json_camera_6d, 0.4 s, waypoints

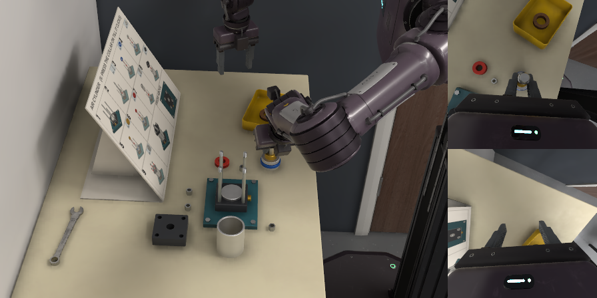R 30 -223 1897, -2 76 65, 92 -24 30, 70. L 114 -4 1687, -13 29 95, 98 -12 17, 19. Base. Camera 1995, 2 -76 -65
{"right": {"position": [0.030, -0.223, 1.897], "rotation": [-0.385, -0.604, 0.698, 0.923, -0.236, 0.305], "gripper": 0.070}, "left": {"position": [0.114, -0.004, 1.687], "rotation": [-0.168, -0.949, 0.266, 0.977, -0.125, 0.173], "gripper": 0.019}, "base": [0.000, 0.000, 0.000]}

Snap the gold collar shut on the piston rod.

{"right": {"position": [0.028, -0.223, 1.898], "rotation": [-0.385, -0.604, 0.698, 0.923, -0.236, 0.304], "gripper": 0.070}, "left": {"position": [0.113, -0.007, 1.684], "rotation": [-0.171, -0.944, 0.281, 0.977, -0.125, 0.175], "gripper": 0.043}, "base": [0.000, 0.000, 0.000]}
